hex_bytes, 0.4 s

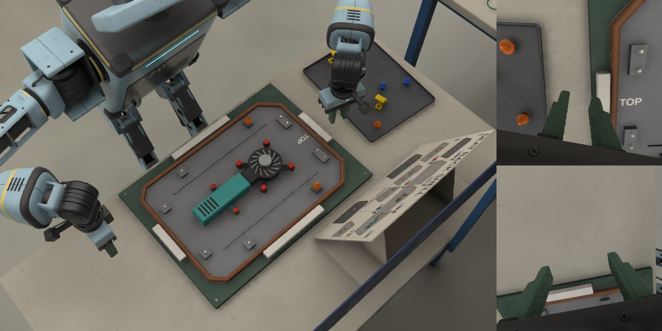R -380 1302 525, 0 100 0, -66 0 75, 70. L 207 1362 906, 0 100 -1, -91 0 -41, 25. Base. Camera 1438, -2 87 49, 100 3 0

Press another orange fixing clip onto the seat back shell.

8008008008008008005D94AD4F286B800800800C4A800800800
